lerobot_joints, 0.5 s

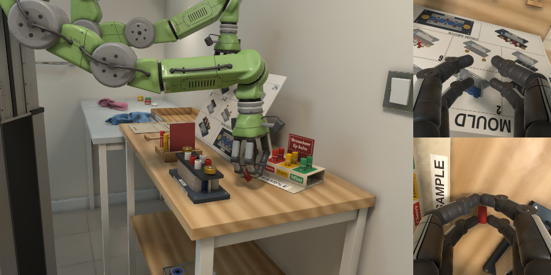R joints -13 25 27 45 139 112 -81, 626 -92 43, 10 -6 -99, -54 -84 0, 0, tips 18 -8 144, 18 4 143, -18 13 147, -18 -13 146. L joints 11 -3 86 35 105 165 44, 524 281 234, 0 0 -100, -65 76 0, 23, tips 18 19 147, 18 -20 146, -18 -19 146, -18 19 146. Torso joints 819. Base. Camera 601 -901 346, -11 96 -26, 99 12 4
{"right_j1.pos": -13.0, "right_j2.pos": 24.8, "right_j3.pos": 26.5, "right_j4.pos": 45.2, "right_j5.pos": 139.0, "right_j6.pos": 111.7, "right_j7.pos": -81.2, "right_grip.pos": 0, "right_thumb_x.pos": 18.5, "right_thumb_y.pos": -8.4, "right_thumb_z.pos": 143.8, "right_index_x.pos": 18.4, "right_index_y.pos": 4.4, "right_index_z.pos": 142.7, "right_middle_x.pos": -18.4, "right_middle_y.pos": 13.5, "right_middle_z.pos": 146.5, "right_ring_x.pos": -18.4, "right_ring_y.pos": -12.8, "right_ring_z.pos": 146.0, "left_j1.pos": 10.7, "left_j2.pos": -2.9, "left_j3.pos": 86.2, "left_j4.pos": 35.1, "left_j5.pos": 104.8, "left_j6.pos": 165.1, "left_j7.pos": 44.3, "left_grip.pos": 18, "left_thumb_x.pos": 18.2, "left_thumb_y.pos": 19.3, "left_thumb_z.pos": 146.5, "left_index_x.pos": 18.4, "left_index_y.pos": -19.6, "left_index_z.pos": 146.2, "left_middle_x.pos": -18.4, "left_middle_y.pos": -19.2, "left_middle_z.pos": 146.5, "left_ring_x.pos": -18.4, "left_ring_y.pos": 19.3, "left_ring_z.pos": 146.3, "t1.pos": 819.4, "forward.pos": 0.0, "left.pos": 0.0, "turn_left.pos": 0.0}

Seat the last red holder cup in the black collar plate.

{"right_j1.pos": -6.5, "right_j2.pos": 40.5, "right_j3.pos": 15.6, "right_j4.pos": 30.5, "right_j5.pos": 150.2, "right_j6.pos": 115.4, "right_j7.pos": -80.3, "right_grip.pos": 0, "right_thumb_x.pos": 18.5, "right_thumb_y.pos": -4.6, "right_thumb_z.pos": 142.3, "right_index_x.pos": 18.4, "right_index_y.pos": -0.1, "right_index_z.pos": 140.4, "right_middle_x.pos": -18.4, "right_middle_y.pos": -0.8, "right_middle_z.pos": 140.4, "right_ring_x.pos": -18.4, "right_ring_y.pos": 1.3, "right_ring_z.pos": 140.2, "left_j1.pos": 10.7, "left_j2.pos": -3.0, "left_j3.pos": 86.4, "left_j4.pos": 35.0, "left_j5.pos": 104.7, "left_j6.pos": 165.2, "left_j7.pos": 44.2, "left_grip.pos": 18, "left_thumb_x.pos": 18.2, "left_thumb_y.pos": 18.7, "left_thumb_z.pos": 146.5, "left_index_x.pos": 18.4, "left_index_y.pos": -19.8, "left_index_z.pos": 146.2, "left_middle_x.pos": -18.4, "left_middle_y.pos": -18.9, "left_middle_z.pos": 146.7, "left_ring_x.pos": -18.4, "left_ring_y.pos": 18.9, "left_ring_z.pos": 146.4, "t1.pos": 819.4, "forward.pos": -0.1, "left.pos": -0.1, "turn_left.pos": 0.0}
